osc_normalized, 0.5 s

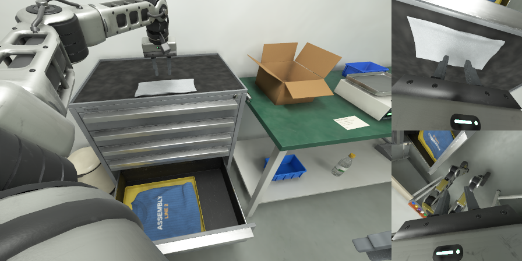R 390 -147 544, -34 47 -81, 36 -73 -57, 35. L 515 563 668, 13 15 -98, -76 65 1, 38. Base. Head 40 42. Camera 104 54 939, 57 48 -67, 64 -77 0

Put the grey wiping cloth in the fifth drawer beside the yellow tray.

[0.000, 0.000, 0.000, 0.000, 0.000, 0.000, 0.37, 0.049, 0.028, -0.171, -0.027, 0.015, 0.003, 0.30, 0.000, 0.000, 0.000, 0.000, 0.000]
